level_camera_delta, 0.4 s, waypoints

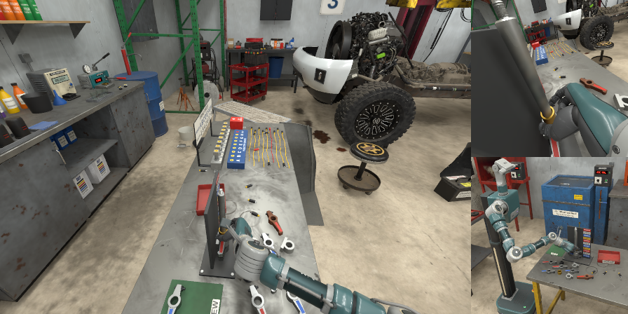R -42 598 456, -64 65 40, 52 0 85, 23, tips 15 21 125, 16 72 125, 7 45 63, -10 42 56, -22 41 51. Base. Camera 1509, 0 55 84, 100 0 0

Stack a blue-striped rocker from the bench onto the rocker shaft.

R504499498500500500504t500498500i500503500m499499510r500498508l501497506 B500500500
